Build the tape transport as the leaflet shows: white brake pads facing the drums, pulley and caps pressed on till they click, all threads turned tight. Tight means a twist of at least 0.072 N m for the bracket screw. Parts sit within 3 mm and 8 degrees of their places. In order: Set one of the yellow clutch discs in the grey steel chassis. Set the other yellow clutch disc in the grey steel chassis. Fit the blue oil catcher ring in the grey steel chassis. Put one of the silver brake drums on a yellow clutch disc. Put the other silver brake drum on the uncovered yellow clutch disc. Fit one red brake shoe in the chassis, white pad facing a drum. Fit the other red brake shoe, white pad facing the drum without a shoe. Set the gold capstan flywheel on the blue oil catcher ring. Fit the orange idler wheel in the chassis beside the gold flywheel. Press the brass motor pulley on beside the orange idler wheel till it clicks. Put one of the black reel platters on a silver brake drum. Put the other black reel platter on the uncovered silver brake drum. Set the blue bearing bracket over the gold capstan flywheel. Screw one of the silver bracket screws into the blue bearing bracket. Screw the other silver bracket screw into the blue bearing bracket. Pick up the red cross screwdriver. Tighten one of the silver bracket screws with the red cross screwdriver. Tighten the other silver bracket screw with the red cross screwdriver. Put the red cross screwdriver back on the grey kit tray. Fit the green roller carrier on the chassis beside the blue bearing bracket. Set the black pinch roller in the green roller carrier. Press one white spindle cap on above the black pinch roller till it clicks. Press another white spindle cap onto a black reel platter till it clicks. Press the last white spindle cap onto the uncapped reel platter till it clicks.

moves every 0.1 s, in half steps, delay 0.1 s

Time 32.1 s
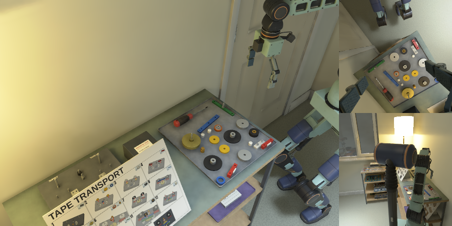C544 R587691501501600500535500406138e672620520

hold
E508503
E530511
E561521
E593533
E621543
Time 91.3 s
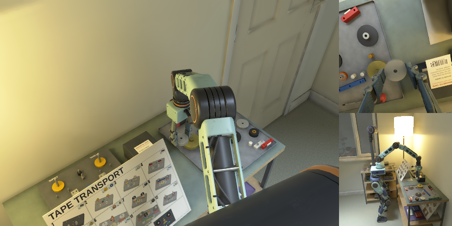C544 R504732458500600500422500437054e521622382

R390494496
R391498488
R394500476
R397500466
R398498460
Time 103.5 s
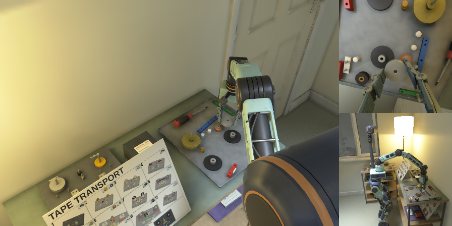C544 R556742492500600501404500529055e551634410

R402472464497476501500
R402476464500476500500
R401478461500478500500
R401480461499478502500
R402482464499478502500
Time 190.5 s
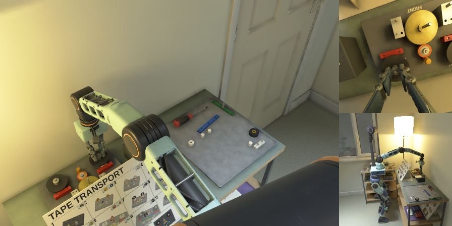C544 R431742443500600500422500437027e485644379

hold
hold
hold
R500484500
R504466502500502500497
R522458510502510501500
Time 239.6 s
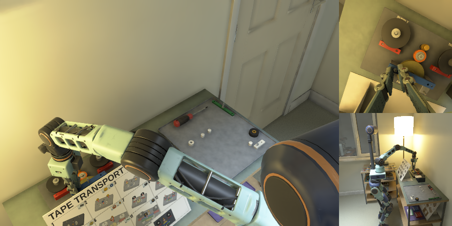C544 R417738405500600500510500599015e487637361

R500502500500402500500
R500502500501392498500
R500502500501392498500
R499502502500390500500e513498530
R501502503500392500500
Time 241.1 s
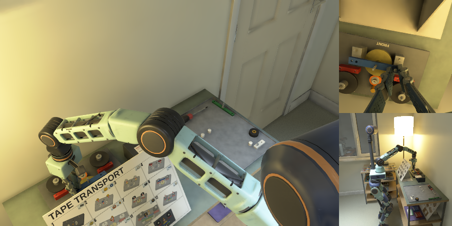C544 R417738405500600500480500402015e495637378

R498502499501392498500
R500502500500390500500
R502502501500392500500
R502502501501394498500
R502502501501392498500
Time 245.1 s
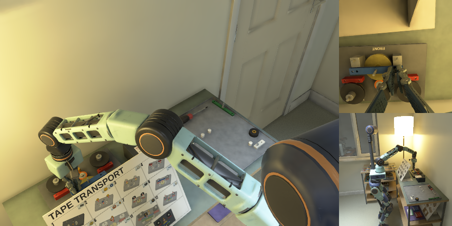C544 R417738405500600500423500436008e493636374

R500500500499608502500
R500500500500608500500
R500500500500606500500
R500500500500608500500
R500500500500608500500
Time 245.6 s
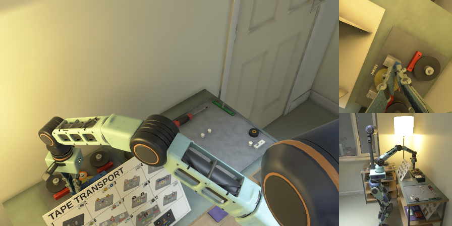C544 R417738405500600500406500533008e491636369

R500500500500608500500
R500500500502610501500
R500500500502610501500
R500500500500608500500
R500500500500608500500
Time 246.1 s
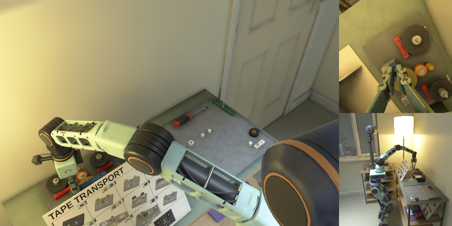C544 R418738405500600500479500598008e488637363

R500500500500584500510
R500500500500540500507
hold
hold
R500502500500476500500
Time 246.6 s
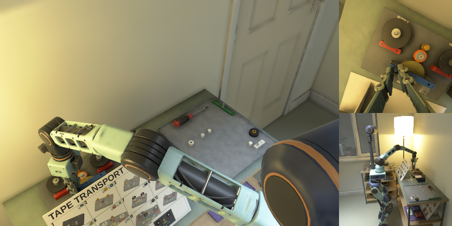C544 R417738405500600500518500598015e487637361

R500502500500432500500
R500502500500402500500
R500502500500392500500
R500502500500390500500
R499502502502390501500e514494526
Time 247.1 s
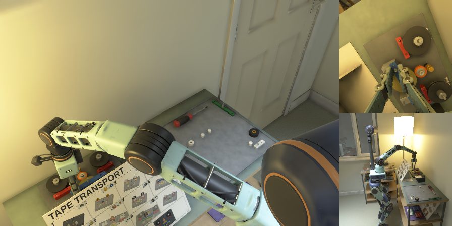C544 R418738405500600500437500578015e489636365

R499502502500392500500
R499502502500392500500
R499502502500392500500
R500502500501392498500
R500502500501392498500
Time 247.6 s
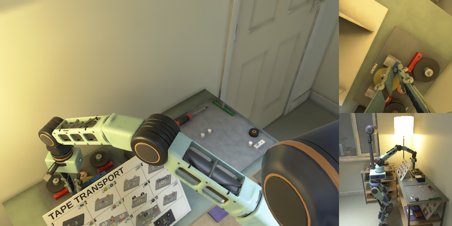C544 R417738405500600500401500487015e492636371

R500502500500392500500
R501502498500392500500
R500502500500392500500
R500502500500392500500
R500502500500392500500
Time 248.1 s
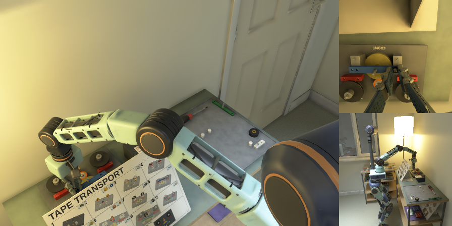C544 R417738405500600500459500409015e495636377

R498502499500390500500
R497502501500392500500
R499502502500390500500
R500502500500392500500
R500502500502392501500
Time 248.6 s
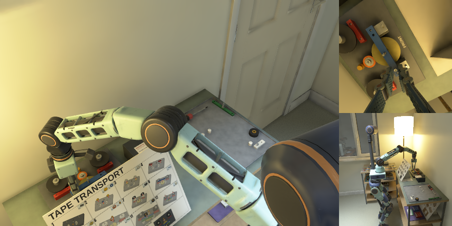C544 R417738405500600500558500419015e497638382

R500502500502392501500
R500502500501392498500
R501502503501392498500
R499502502500392500500e511514523
R500502500500392500500
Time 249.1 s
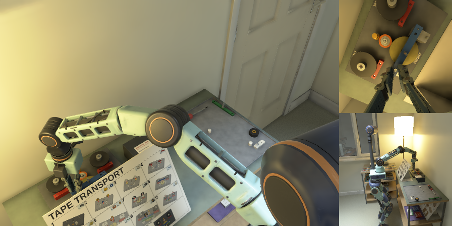C544 R417738405500600500600500507015e499641387

R500502500500392500500
R500502500500392500500
R500502500500416500500
R499502502500458500500
hold
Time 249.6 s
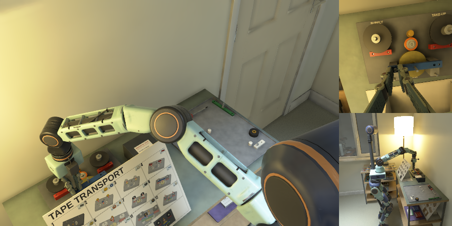C544 R417738405500600500565500576015e501644390

hold
R500502500
R500502500500500500485
hold
hold
hold
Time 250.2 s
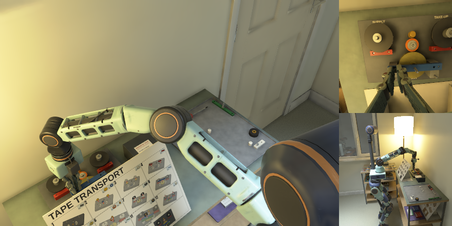C544 R417738405500600500564500577008e500644390

hold
hold
R500500500500524500500
R500500500500568500500
R500500500500598500500
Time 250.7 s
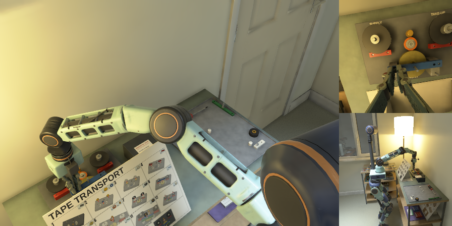C544 R417738405500600500580500560008e500643389

R500500500500606500500
R500500500502604501500
R498500499502604501500
R498500499499606502500e496492489
R498500499499606502500
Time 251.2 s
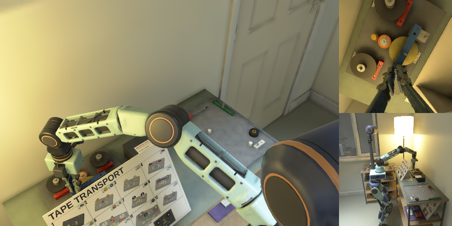C544 R417738405500600500593500464008e498640385

R498500499499606502500
R498500499500606500500
R498500499500606500500
R498500499500606500500
R498500499499606502500
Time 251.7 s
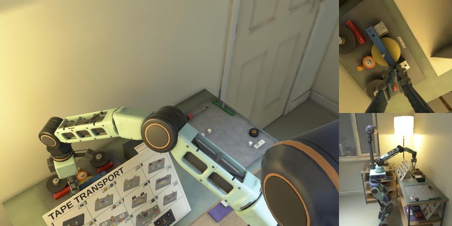C544 R417738405500600500520500402008e496638380

R498500499499608502500
R498500499500608500500
R498500499500606500500
R498500499500606500500
R498500499500606500500
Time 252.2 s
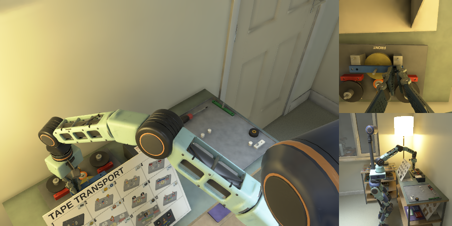C544 R417738405501600500428500431008e493637375

R500500500501606503500
R500500500501606503500
R498500499500606500500
R498500499500606500500
R500500500499606502500
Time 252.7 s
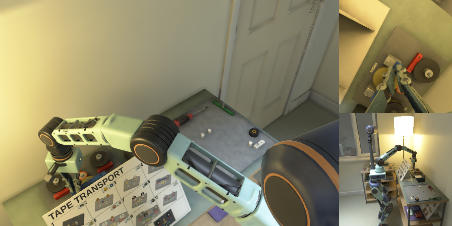C544 R417738405500600500403500525008e491636369

R500500500499604502500
R500500500500606500500
R500500500500606500500
R500500500500606500500
R500500500500606500500
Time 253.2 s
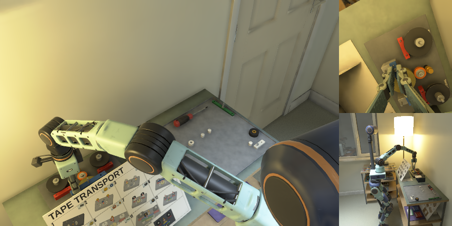C544 R418738405500600499468501595008e488637363

R500500500500582500510
R500500500502540501507
hold
hold
hold
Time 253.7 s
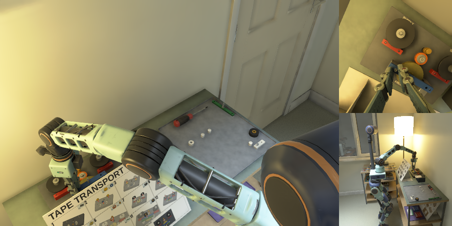C544 R417738405500600500506500600015e487637361

hold
R501484503500496500504e507490508
R506466507500492500500
R522456519500480500500
R539462529500468500500
R551476541500464500500
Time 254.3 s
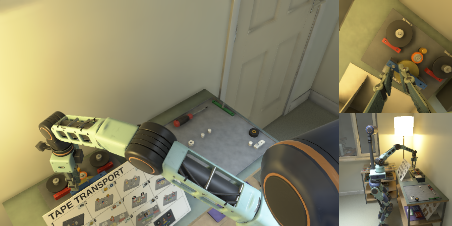C544 R421731408500600500495500600019e492630363

R555490547499464497500
R553500547499464497500
R555502547500464500500
R556500546500464500500
R556502546501462498500
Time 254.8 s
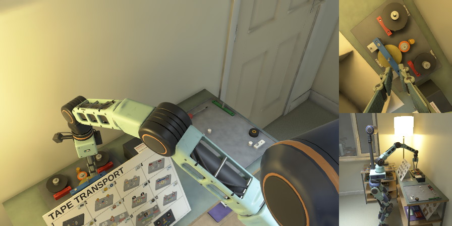C544 R436729420500600500461500592019e500624371

R553504547500462500500
R555504547500464500500
R557502548500464500500
R556504546501462498500
R556504546501464498500
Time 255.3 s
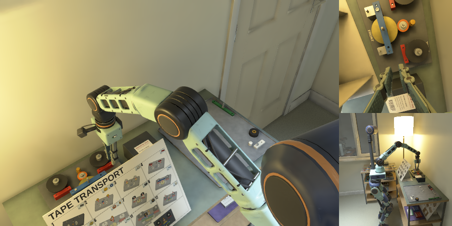C544 R451730434500600500432500573019e508621379

R556504546500464500500
R556502546500464500500
R554502545500464500500
R556504546501462498500
R559504545501462498500
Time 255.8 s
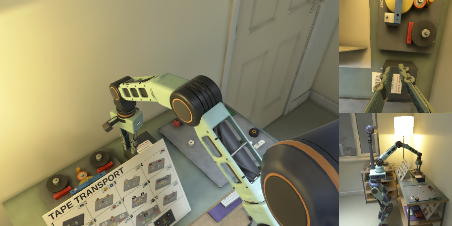C544 R466731446500600500411500545019e517619387

R560504541500464500500
R562504537500464500500
R565504530500464500500
R567504522500464500500
R570504515501462498500
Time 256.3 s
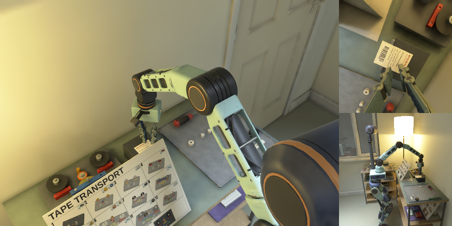C544 R483732456500600500401500511019e527618394

R572504511501464498500
R573504509500464500500
R573504509500464500500
R572508507500462500500
R572510507501462498500
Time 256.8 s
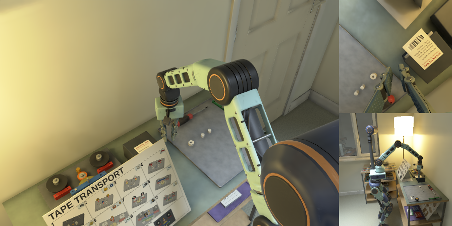C544 R503733459500600500403500476019e539613396

R571508508501464498500
R572508507498464499500
R572510507498462499500
R571510508501464498500
R571510508501464498500
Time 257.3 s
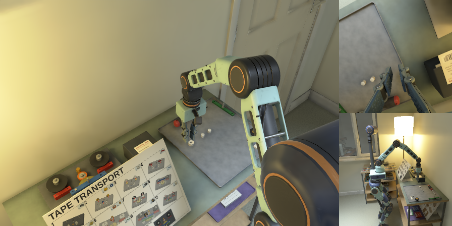C544 R522736462500600500417500444019e551612398

R574510507500462500500e553502509
R574510507500462500500e555502510
R574510507500464500500
R571510508500464500500
R569512508498464499500
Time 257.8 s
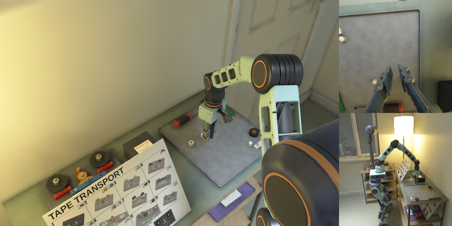C544 R542739464499600500442500419019e565612400

R572512507499462497500
R572510507501462498500
R574510507500464500500
R571510508500464500500
R571510508501464498500
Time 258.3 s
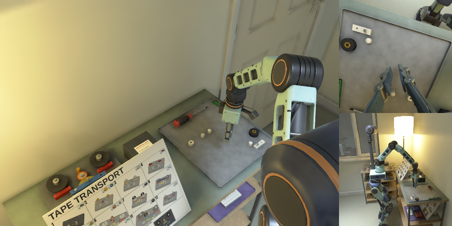C544 R562742466500600500473500404019e577614401

R569510508500464500500
R572512507500464500500
R572512507500464500500
R572512507501462498500
R567514507501466498500
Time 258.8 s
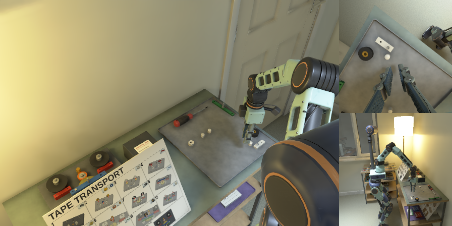C544 R581745469500600500508500400019e590619401

R550516506500478500500
R533514504500490500500
R517510501
hold
hold
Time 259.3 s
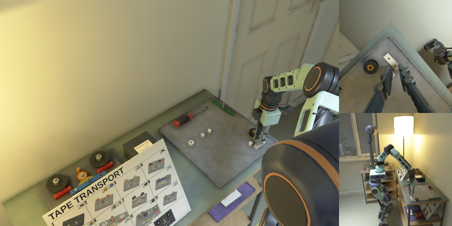C544 R591748470500600500523500403019e596622402

hold
R500514500500498500500
R500528500
R500532500500500500500
R500524500
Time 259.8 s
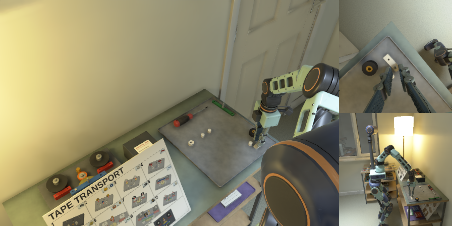C544 R591752470500600500523500403019e596625404

hold
R500504500
R500500500500500500481
hold
hold
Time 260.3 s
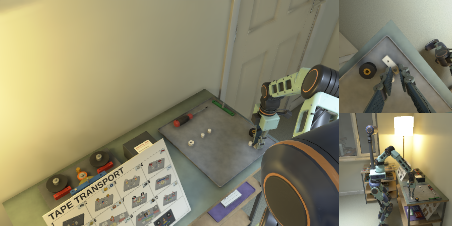C544 R591754470500600500523500403011e596625404

hold
hold
hold
hold
hold
R500488500
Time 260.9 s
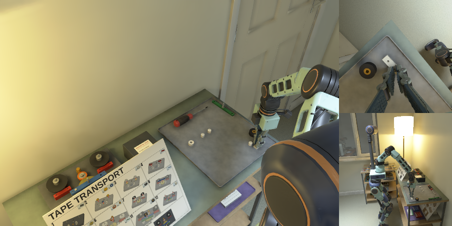C544 R591754470500600500523500403008e596625404

R496474500
R473462496
R445460495500498500500
R420468492500496500500
R406476490500494500500
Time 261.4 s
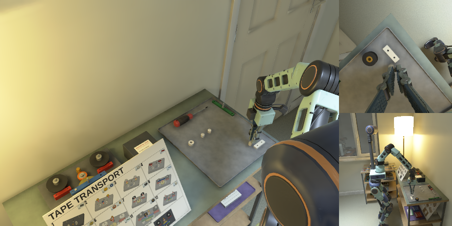C544 R580745468500600500525500403008e590619401

R399480491500494500500
R394480491
R398482488497496501500
R398482488499494502500
R397480490500494500500
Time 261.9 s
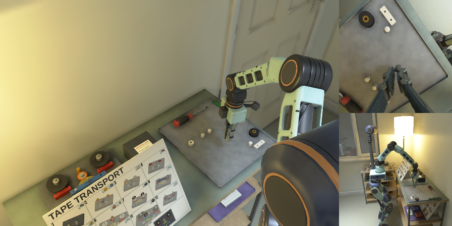C544 R553740465500600500529500404008e576614401

R395480489500496500500
R397482490499496502500e459500503
R399482491499496502500e461502504
R397480490499494502500e454504503
R398482488500494500500e451504502
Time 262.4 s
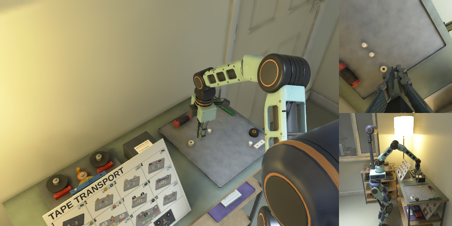C544 R524734462500600500534500406008e563614402

R397482490502496501500e450508503
R397484490502496501500
R398486488500496500500
R398488488499496502500
R396492487499494502500
